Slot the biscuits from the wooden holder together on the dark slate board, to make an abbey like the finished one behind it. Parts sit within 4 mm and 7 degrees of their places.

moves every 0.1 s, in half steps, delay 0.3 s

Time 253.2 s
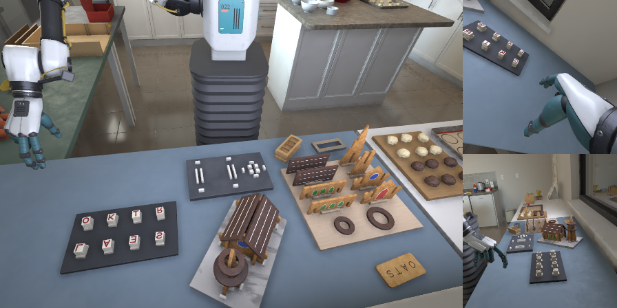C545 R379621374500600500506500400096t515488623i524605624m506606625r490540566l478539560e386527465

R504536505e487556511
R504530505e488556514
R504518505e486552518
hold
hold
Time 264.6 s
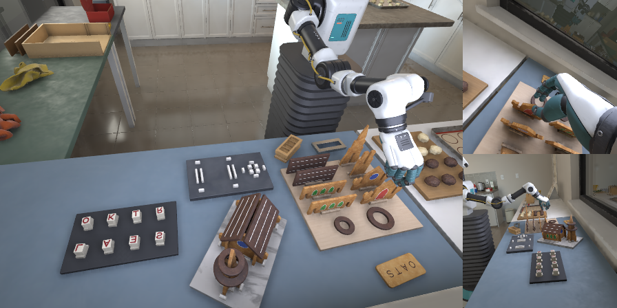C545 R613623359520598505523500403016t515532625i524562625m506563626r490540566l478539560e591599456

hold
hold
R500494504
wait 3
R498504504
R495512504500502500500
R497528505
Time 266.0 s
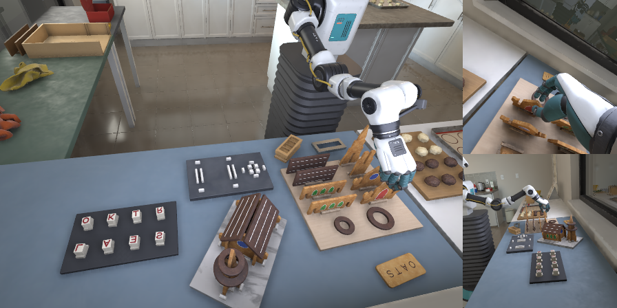C545 R612630359520598505522500402016t515532625i524562625m506563626r490540566l478539560e590603457

R503496504
hold
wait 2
Rt500504500i498498500m499497500
R501496503t500506500i498497500m499495498
Rt500507499m499495498
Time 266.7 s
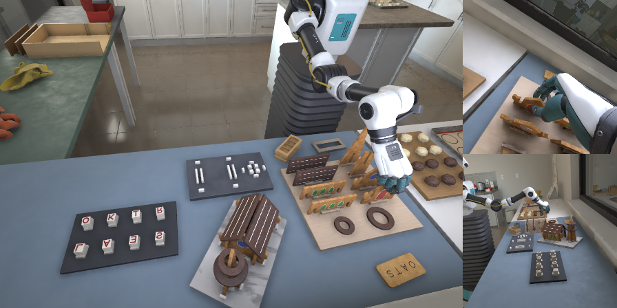C545 R612632359520598505522500402016t515532625i524562625m506563626r490540566l478539560e590604458

Rt501508498i499496499m499495497
Rt501508498i500495499m499495498
Rt501508498m499495498
Rt500508498i500495499m500495498
Rt500510497i499495498
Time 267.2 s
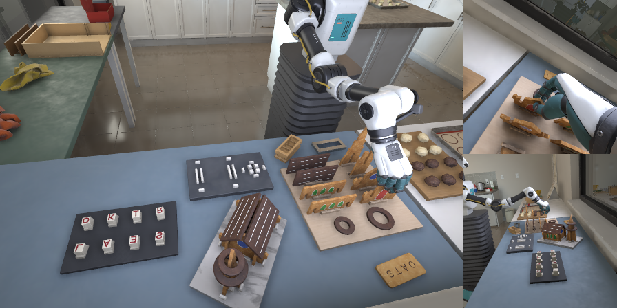C545 R612632359520598505522500402004t516539624i522558625m504557624r490540566l478539560e590604458

hold
Rt500511496
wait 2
R501488503
R501480503
R501464503
R498450504
R484428505500506500500
R464416509500512500500
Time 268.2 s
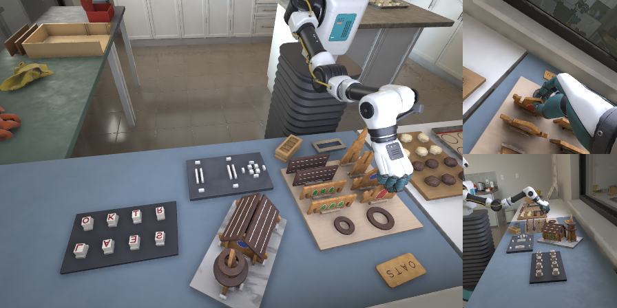C545 R612630359520598505522500402003t515540624i521558625m504557624r490540566l478539560e590604457

R432426514500524500500
R404446520500532500500
R387466523502538501500
R383474523500538500500
R383480521499538502500
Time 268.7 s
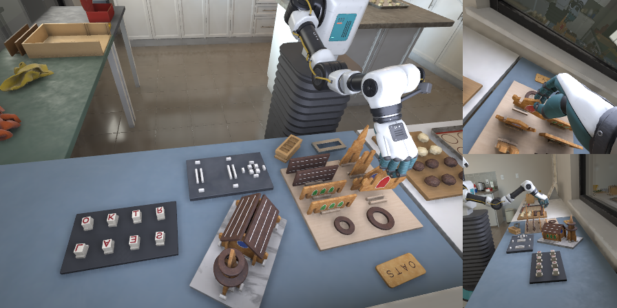C545 R605615360521598503514500401003t515540624i521558625m504557624r490540566l478539560e588601455

R383482521499540502500
R383484521502540501500
R383486523502540501500
R383490523500540500500
R383490523499540502500
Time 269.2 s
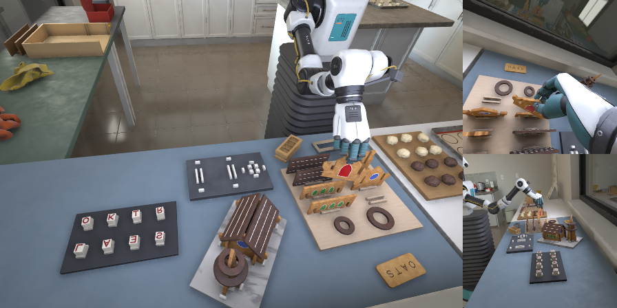C545 R577610364520598496482499402003t515540624i521558625m504557624r490540566l478539560e575607457

R383492523499538502500
R383494523500540500500
R385496522500540500500
R383498521502540501500
R383498523501540503500
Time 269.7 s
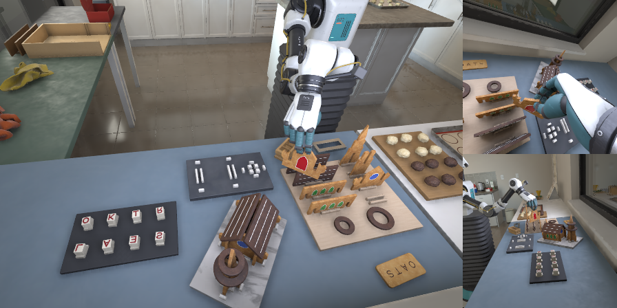C545 R548608369518598489451499413003t515540624i521558625m504557624r490540566l478539560e560610458

R383500523499540502500
R383502523499540502500
R383504523500540500500
R383508521500540500500
R385512522499540502500
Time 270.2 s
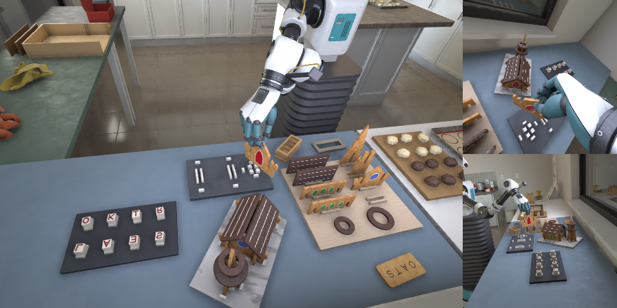C545 R519608373513598484425499434003t515540624i521558625m504557624r490540566l478539560e545608461

R388518521499538502500
R395526520499536502500
R420538515500528500500
R449548512499520502500
R476546508
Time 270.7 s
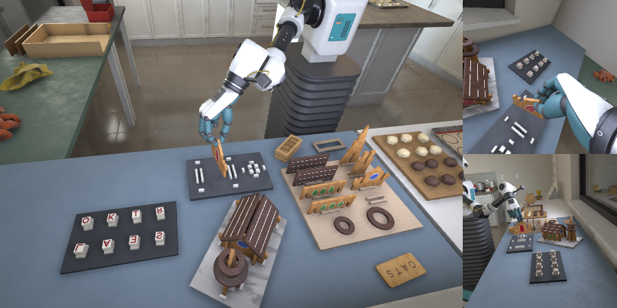C545 R490612377507598481408499462003t515540624i521558625m504557624r490540566l478539560e534603463

R495536506
R503520504
R504510502
hold
hold
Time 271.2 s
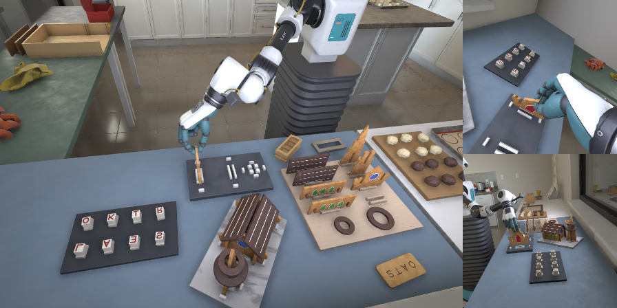C545 R478622379504598480403499476003t515540624i521558625m504557624r490540566l478539560e531604465

R503496504
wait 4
R503494504
hold
hold
hold
R503496504
R504498502503500499500
R504502502
R504504502
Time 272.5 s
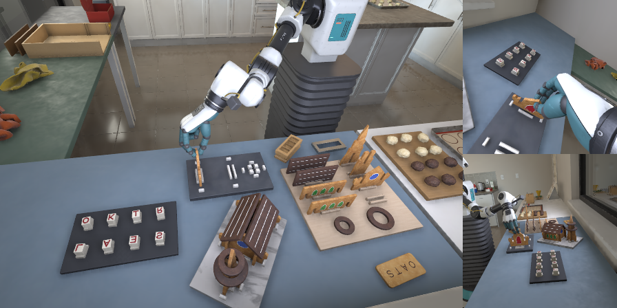C545 R478624379504598479403499476003t515540624i521558625m504557624r490540566l478539560e531605466

R503506504
R503508504
R503508504
R503508504
R501506503
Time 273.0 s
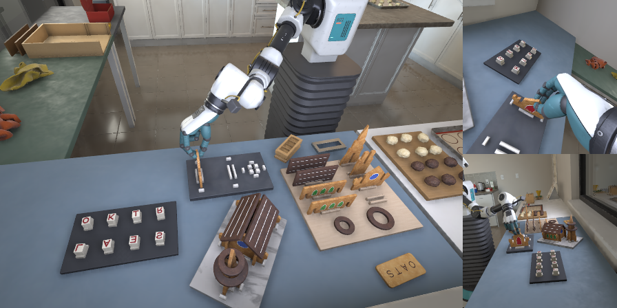C545 R478626379504598481403500476003t515540624i521558625m504557624r490540566l478539560e532605465

R501504503
R503502504
hold
R503498504
hold
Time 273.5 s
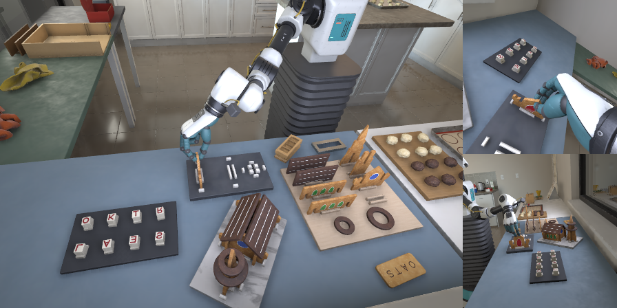C545 R478629379504598481403499476003t515540624i521558625m504557623r490540566l478539560e532606466

hold
Rt500503499i500497499m500498499
Rt501500500i500499500m500499500
Rt500498500i500502500m500502500
Rt500497500i500505500m500505500
Rt500491500i500508500m500508501
Rt500491500i501507500m501507501
Ri502503501m502503501
Rm502501501
